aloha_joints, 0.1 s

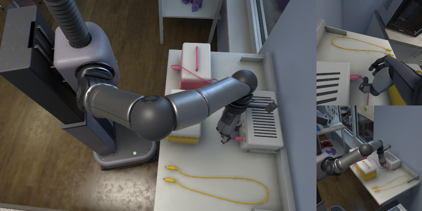R joints 142 39 25 97 109 88 2, 477 -319 69, 36 -13 -92, -78 -59 -22, 12, tips 15 22 90, 14 57 91, 5 37 62, -8 34 55. Torso joints 733. Base. Camera 227 -485 746, 3 42 -91, 99 -17 -4
[2.484, 0.686, 0.432, 1.692, 1.904, 1.542, 0.027, 0.15, 0.015, 0.022, 0.090, 0.014, 0.057, 0.091, 0.005, 0.037, 0.062, -0.008, 0.034, 0.055, 0.733, 0.000, 0.000, 0.000]

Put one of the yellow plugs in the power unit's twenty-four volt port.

[2.522, 0.726, 0.445, 1.627, 2.107, 1.615, 0.264, 0.15, 0.015, 0.021, 0.090, 0.014, 0.057, 0.091, 0.005, 0.037, 0.062, -0.008, 0.034, 0.056, 0.733, 0.000, 0.000, 0.000]
